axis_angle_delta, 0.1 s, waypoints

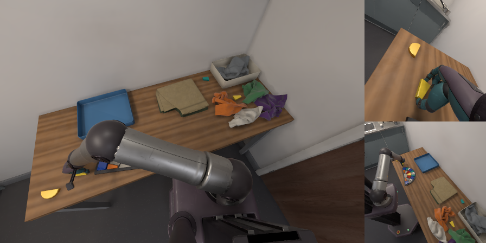R 187 667 17, 0 0 -100, 5 100 0, 32, tips 15 14 124, 15 78 125, 6 44 69, -10 41 61, -21 40 55. Base. Camera 7 152 803, 49 -4 -87, -7 -100 0

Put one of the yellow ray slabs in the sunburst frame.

position: 0.1 -0.3 1.6; rotation: 0.42 0.68 -0.60 0.3; gripper: 1.7; thumb: 0.1 1.6 -0.2; index: 0.1 -1.5 -0.2; middle: 0.0 0.0 -0.3; ring: 0.0 0.0 -0.3; little: 0.0 0.0 -0.2
base: 0.0 -0.1 0.0
